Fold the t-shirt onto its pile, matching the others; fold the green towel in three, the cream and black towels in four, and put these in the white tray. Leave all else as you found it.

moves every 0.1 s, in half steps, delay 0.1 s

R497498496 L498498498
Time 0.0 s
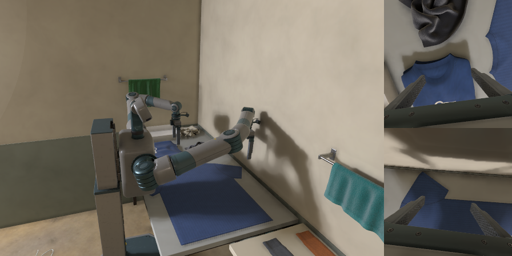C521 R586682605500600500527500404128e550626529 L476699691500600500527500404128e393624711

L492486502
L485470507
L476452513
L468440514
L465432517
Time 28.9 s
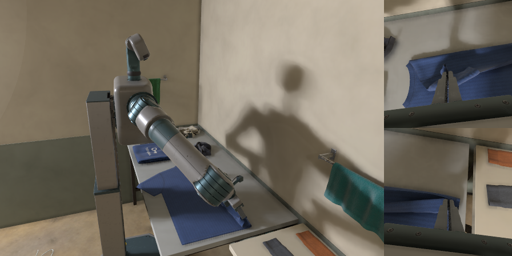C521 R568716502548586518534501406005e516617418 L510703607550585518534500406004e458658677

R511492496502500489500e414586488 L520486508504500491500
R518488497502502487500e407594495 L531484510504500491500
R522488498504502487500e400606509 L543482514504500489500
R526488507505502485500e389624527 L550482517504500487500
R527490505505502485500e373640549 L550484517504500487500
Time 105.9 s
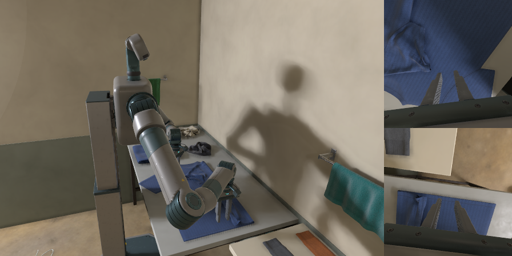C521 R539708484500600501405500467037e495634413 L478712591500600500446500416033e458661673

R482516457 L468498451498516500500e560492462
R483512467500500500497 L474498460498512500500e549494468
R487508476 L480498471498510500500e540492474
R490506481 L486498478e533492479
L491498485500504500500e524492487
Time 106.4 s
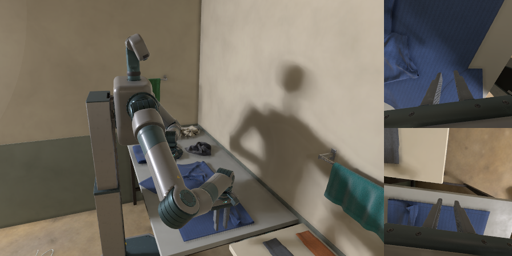C521 R536712476500600501405500468034e490627407 L473712582500600500437500422033e470660666

hold
L496500499
hold
hold
hold
R498498500
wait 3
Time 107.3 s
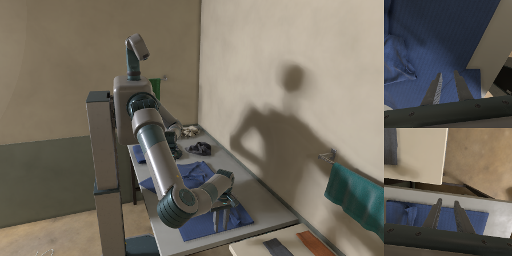C521 R536712475500600501405500468034e490625406 L473712580500600500437500423033e473659664

hold
R496496503 L496500503
R497496505
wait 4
R498498500 L498498502 B496501500
B485505500
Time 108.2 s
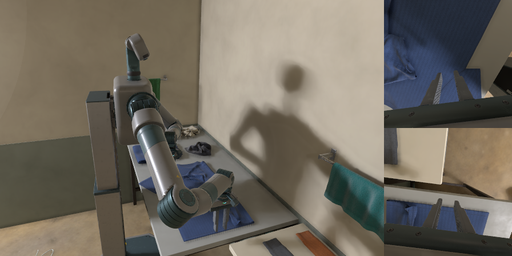C521 R536712476500600501405500468034e490626406 L472712581500600500437500423033e473659664

B471510500
B458514500
B450516500
B448517500
B452516500
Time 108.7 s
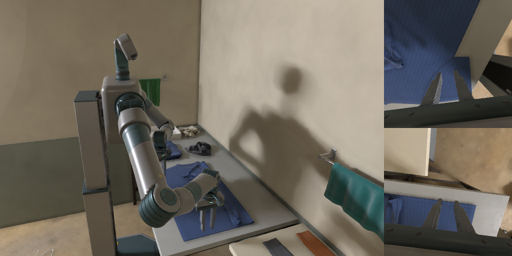C521 R518712476500600501405500468034e472625407 L454712582500600500437500423033e454659665

B461513500
B474509500
B489504500
hold
hold
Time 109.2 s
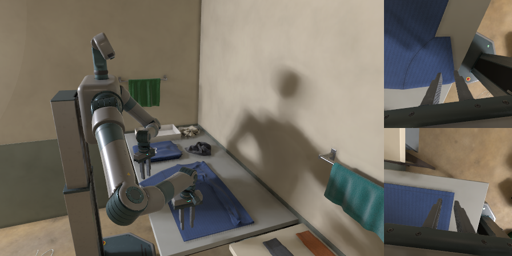C521 R498711478501600501405501468034e453626408 L434712583501600500437500423033e435659666

R502504500 L500504500 B499500500
R494506499 L494508501
R489514498 L488518502
R493526497 L491530504
R501542496 L496542503
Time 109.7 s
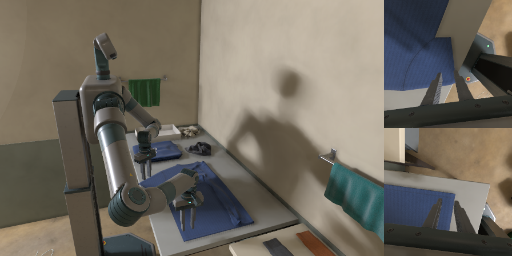C521 R498713477500600501405500468034e452626408 L435713582500600500437500423033e435659666

R503550495 L498550502
R501550494498500500500 L494550501500502502500
R497544496 L494544501
R497532496 L492534502
R498522498 L496522501
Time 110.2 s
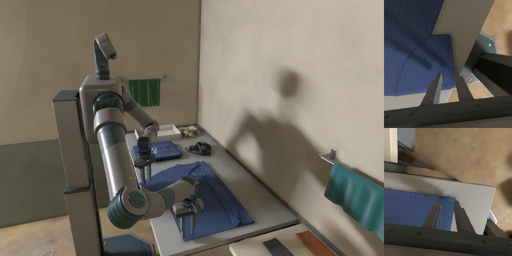C521 R499723476500600500405500468034e451630410 L434722583499600500436500423033e431661667

L496512503
hold
R498500500
L498500500
hold
hold
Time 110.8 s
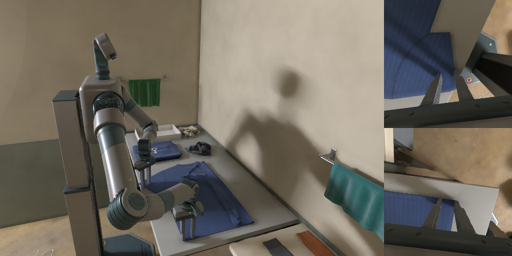C521 R499726476500600500405500468034e451632411 L434725583499600500436500423033e430661667

R498500500
R498502500 L498502500
R496504501
R496504501 L498502502
R498504500 L498502502
R498506500 L498504502
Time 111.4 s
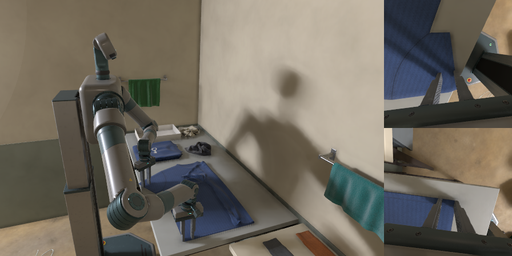C521 R499726476500600500405500468034e451632411 L434726583499600500436500423033e430661667

hold
L498504500
L498504500
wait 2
R498502500
R498502502500500500492 L498504502500500500492
R500504502 L501504504
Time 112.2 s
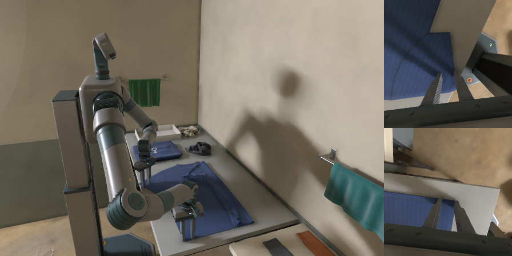C521 R499727476500600500405500468034e450632411 L434726583499600500436500423032e429661667

R503504504500500502492 L503504507500500500495
R505502503 L504502509
R507504503500500502494 L504502511500500500493
R507504505 L506504511
R507502505500500500495 L506504511500500500495
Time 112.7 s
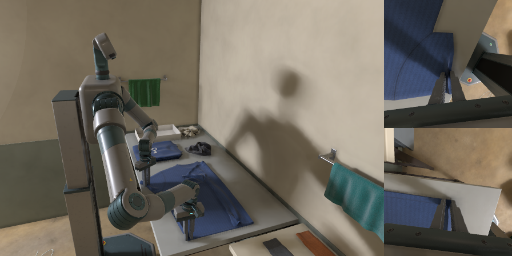C521 R500726476500600500405500468015e451633412 L435726584499600500436499423014e429661668

R507502505 L506504509
R507502505500500500495 L506504509502500500495
R509504504500500500495 L506504509
R507502505 L506504509
hold
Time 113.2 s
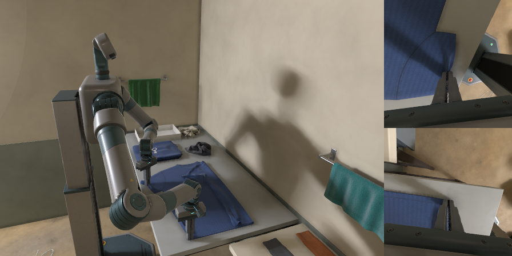C521 R502726476499600500405500468004e452634412 L436726585499600500436499423004e430660669

hold
R500504502500500498490
hold
hold
hold
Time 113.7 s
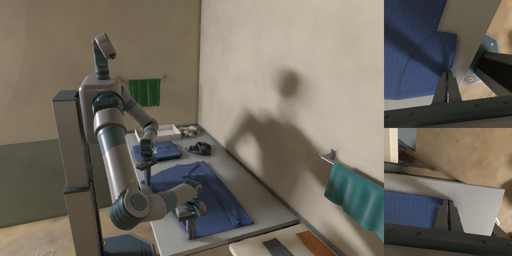C521 R502726477500600500405500468003e452634413 L436726585499600500436499423004e430660670

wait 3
R498500502 L503498506500500498500
R501496504 L506490509
R501492504 L510484510
R501488504 L512480512500502498500
R501486504498500502500 L514476511500504498500
R501486504 L516474511500506498500
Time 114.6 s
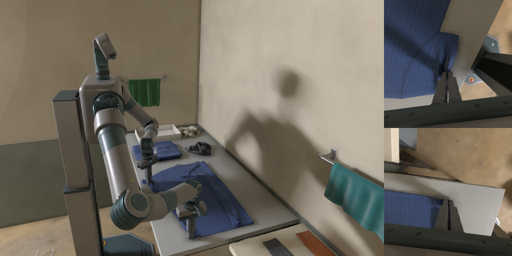C521 R503726477500600500405500468003e452634413 L438725587500600500435500424004e430658671

R505486505499500504500 L520470510500510498500
R507486507499500504500 L525468512500512500500
R511486506499500504500 L531464512500514500500
R513486506497500505500 L537460513502516500500
R518486507497500507500 L541456514502518500500
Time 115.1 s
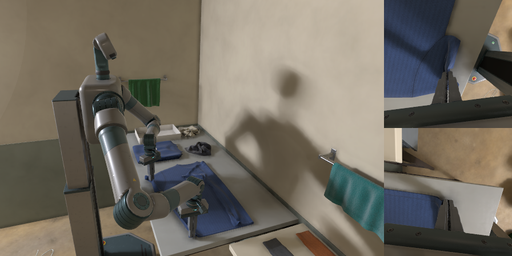C521 R504723478497600499405497468003e455634414 L443719589501600499431500428004e434654674

R520486508497500507500 L548452515500520500500
R522486510497500507500 L554448518500522500500
R524484510497500507500 L559446521500524500500
R526482509496500511500 L561440523499526504500
R524478510494500513500 L564436524495528507500
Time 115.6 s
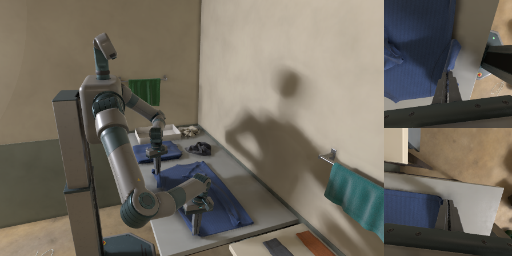C521 R508721479493600498406493468003e459636418 L453709592500600500421500438004e442645676

R524476510495500515500 L568430524494528511500
R524476510495500515500 L572428525494530511500e542418527
R525478512493500518500 L574430527494530511500e541418523
R526480509493500518500 L575438528492530514500
R524486510493500518500 L575458528493530516500
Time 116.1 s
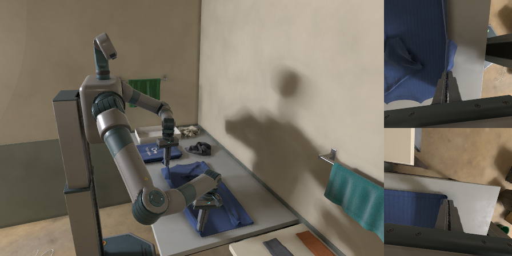C521 R514717481481598494407480469003e469639426 L468695597493600497410492457004e452627682

R522490508493500518500 L574480527493530518500
R520496510492500520500 L572506525494528520500
R518500509492500522500e551506555 L568528526494528522500
R518506509492500522500e553502555 L566546524494526522500
R516506507492500522500e553496551 L561554523494526522500
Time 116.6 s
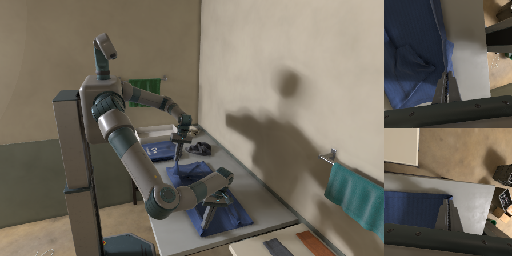C521 R518716483469595490410468470003e476641434 L482693602480598495406479475004e456622680

R513508506494500520500e548496550 L555554522496522521500
R511506506493500518500e546494546 L550550519496520519500
R511506504495500515500e541494543 L546544518497518517500
R509506504494500513500e538492542 L540540517499518515500
R509504504494500513500e536492540 L535536514501516514500
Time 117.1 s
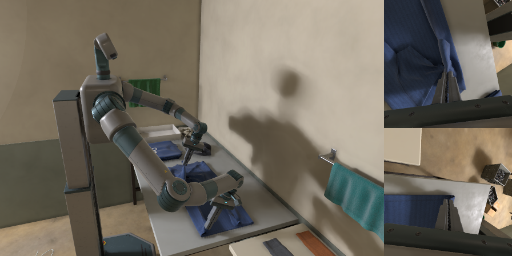C521 R522718484456589485416454472003e485640443 L494704606464593496407464490004e462624671

R509504504496500511500e533492536 L531532512500514512500
R505504505496500511500e529492533 L527530511500510510500
R505504503498500509500 L524526510500510510500
R503502504497500507500e526490528 L520522508500508508500
R503502504497500507500e523490526 L516518507500508508500
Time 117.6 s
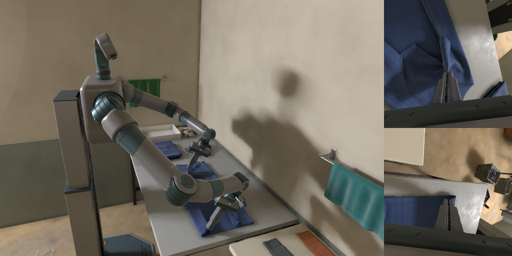C521 R524719484449584483420446473003e491639449 L500711608455589500411455499004e468626662

R502502502497500507500e523488526 L514516508499506506500
R502502502e523490524 L512516508501506504500
hold
L503506504500504502500
R498498500
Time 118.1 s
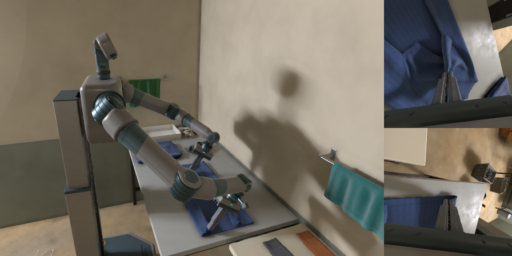C521 R525720485446582482422443474003e494636452 L504714610451587502413451503004e470628655

hold
hold
hold
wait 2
R498498502498500502500 L500498502
R500498502e513494516 L504498501
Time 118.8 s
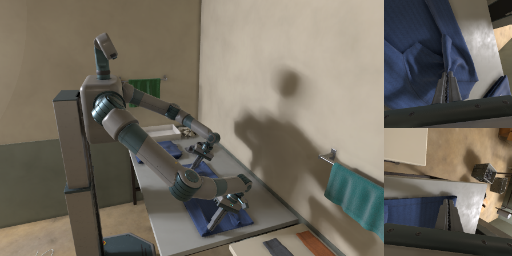C521 R525720485446582482422443474003e494636452 L504715610451587502413450504004e471628654

R503498506499500504500e518490521 L511500504500502502500
R507496507499500504500e523488526 L515502505500504502500
R514498508497500507500 L524506508501506504500
R518500507498500509500 L531508510501508504500
R522500508496500509500 L539510511501508504500
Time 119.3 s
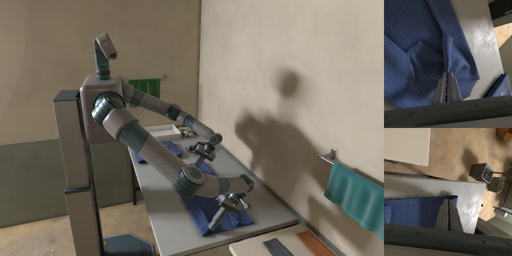C521 R527720486442579481425439475003e498635457 L508716611449586503414448506004e473628648

R522502510496500509500 L541512514501508504500
R522504510496500509500 L541514514501508504500
R520506510497500507500 L537514513
R516506509497498507500 L531512512500506502500
R513504506 L522510510
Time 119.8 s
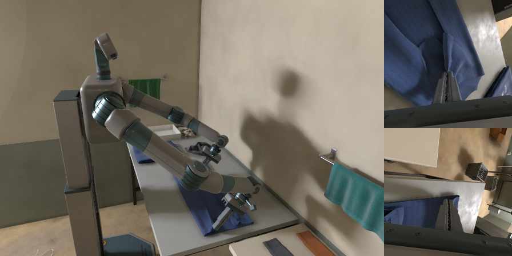C521 R532722487437575479429434476003e503635469 L517719613446584506417446510004e478628633

R509502504 L514506510502504500500
R505500503498500502500 L507504507
R500500502
L496498503500502500500
hold
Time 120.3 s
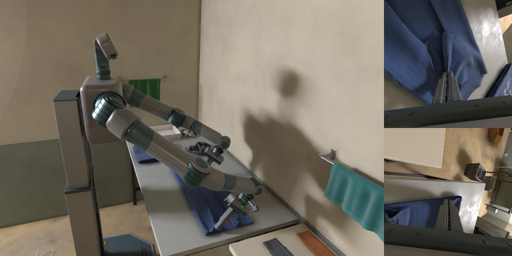C521 R534723488436574479430433477003e504635474 L519720614446584507417446510004e479628624

hold
hold
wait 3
R494496501
hold
hold
